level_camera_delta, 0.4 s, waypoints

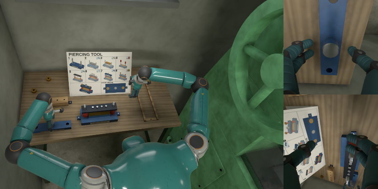R 117 1013 856, -19 94 28, 21 31 -93, 60, tips 0 -39 145, 12 38 147, -12 38 146. L -327 1161 654, 0 100 1, 24 1 -97, 68, tips 0 43 146, 12 -42 147, -12 -42 146. Base. Camera 1216, 14 77 63, 98 -18 0

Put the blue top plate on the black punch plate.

R500500500500500500501t500500500i500501500m500501500 L500536500500500500486t500492500i500507500m500507500 B500500500
